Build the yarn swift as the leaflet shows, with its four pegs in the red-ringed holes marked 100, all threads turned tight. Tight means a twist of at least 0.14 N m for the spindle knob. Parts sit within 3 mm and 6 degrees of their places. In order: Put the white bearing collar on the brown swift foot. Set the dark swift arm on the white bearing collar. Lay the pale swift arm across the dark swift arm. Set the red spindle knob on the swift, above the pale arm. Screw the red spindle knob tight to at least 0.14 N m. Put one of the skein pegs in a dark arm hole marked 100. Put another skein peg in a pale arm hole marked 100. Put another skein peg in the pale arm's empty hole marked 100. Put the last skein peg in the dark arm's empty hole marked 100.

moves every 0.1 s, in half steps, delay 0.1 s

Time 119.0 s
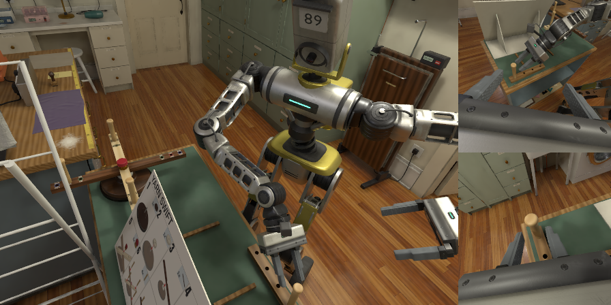C539 R551668333526566429406500466040e494627429 L597625342414549515521507597110e685592393

R501502498
R503510492
R506518482
R511528473
R512532469
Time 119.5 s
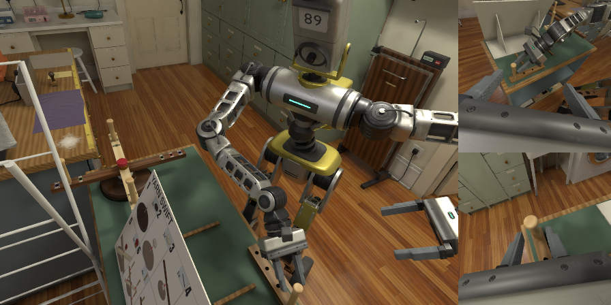C539 R552671330526566429406500466040e496627428 L597625342414549515521507597110e685592393

R509528472
R507520478
R504510488
hold
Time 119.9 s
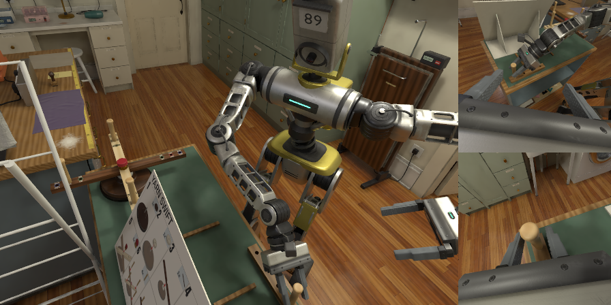C539 R554676325526566429406500466040e503629425 L597625342414549515521507597110e685592393

hold
R499500502499500502460
hold
R500500500500500500500
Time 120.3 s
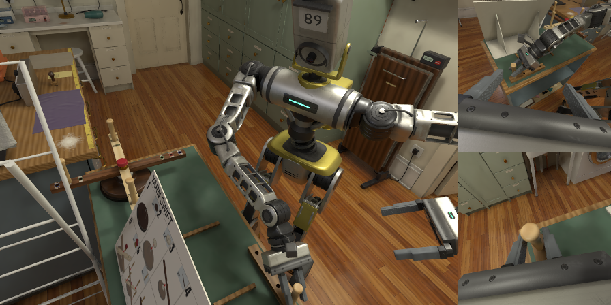C539 R554676325526565429406500466017e504629425 L597625342414549515521507597110e685592393

hold
hold
hold
R500486500
R500468500
